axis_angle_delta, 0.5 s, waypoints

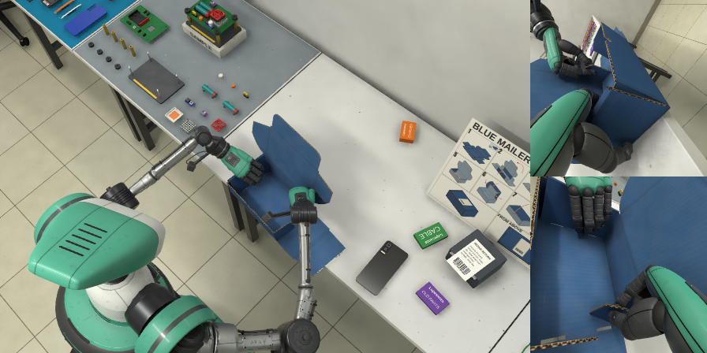R 577 -88 53, 5 1 -100, 65 76 4, 0, tips 16 41 123, 17 52 125, 6 45 63, -10 43 56, -22 41 50. L 574 117 19, 39 -19 -90, 10 98 -16, 24, tips 17 -29 123, 21 -68 125, 5 -69 124, -12 -67 121, -28 -68 109. Base. Camera 22 -651 1699, 30 38 -87, 69 -72 -7

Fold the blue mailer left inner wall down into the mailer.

right position: -0.2 -0.1 -1.0; rotation: -0.22 0.96 0.19 1.8; thumb: 1.2 2.7 -1.3; index: 0.7 -3.0 -1.8; middle: 0.0 0.0 0.1; ring: 0.0 0.0 0.0; little: 0.0 0.0 0.0
left position: 0.8 0.5 0.4; rotation: 0.99 0.11 0.11 6.8; gripper: 0.0; thumb: 0.1 -2.6 -0.9; index: -0.1 1.6 -0.4; middle: 0.0 0.9 -0.2; ring: 0.0 0.4 -0.1; little: 0.0 0.4 0.0
base: 0.0 0.0 0.0
